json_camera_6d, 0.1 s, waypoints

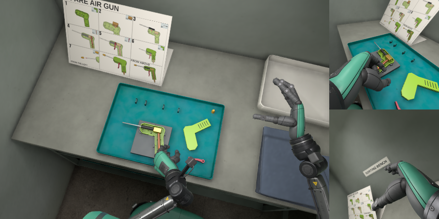R 298 -29 792, -82 -48 31, 49 -87 -7, 96, tips 15 -12 123, 21 106 124, 4 106 125, -13 107 122, -28 104 102. L 28 152 1027, 32 -25 92, 87 45 -18, 12, tips 15 -28 125, 15 -66 126, 7 -43 75, -10 -40 66, -21 -39 59. Camera 1087, 0 -37 -93
{"right": {"position": [0.298, -0.029, 0.792], "rotation": [-0.303, -0.093, -0.949, 0.486, -0.871, -0.070], "gripper": 0.096, "thumb": [0.015, -0.012, 0.123], "index": [0.021, 0.106, 0.124], "middle": [0.004, 0.106, 0.125], "ring": [-0.013, 0.107, 0.122], "little": [-0.028, 0.104, 0.102]}, "left": {"position": [0.028, 0.152, 1.027], "rotation": [0.372, -0.856, -0.359, 0.873, 0.454, -0.179], "gripper": 0.012, "thumb": [0.015, -0.028, 0.125], "index": [0.015, -0.066, 0.126], "middle": [0.007, -0.043, 0.075], "ring": [-0.010, -0.040, 0.066], "little": [-0.021, -0.039, 0.059]}}

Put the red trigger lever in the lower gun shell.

{"right": {"position": [0.298, -0.030, 0.792], "rotation": [-0.303, -0.091, -0.948, 0.486, -0.871, -0.072], "gripper": 0.096, "thumb": [0.015, -0.012, 0.123], "index": [0.021, 0.106, 0.124], "middle": [0.004, 0.106, 0.125], "ring": [-0.013, 0.107, 0.122], "little": [-0.028, 0.104, 0.102]}, "left": {"position": [0.069, 0.152, 1.027], "rotation": [0.506, -0.756, -0.415, 0.736, 0.629, -0.249], "gripper": 0.011, "thumb": [0.015, -0.028, 0.125], "index": [0.015, -0.065, 0.126], "middle": [0.007, -0.043, 0.074], "ring": [-0.010, -0.041, 0.066], "little": [-0.021, -0.039, 0.060]}}
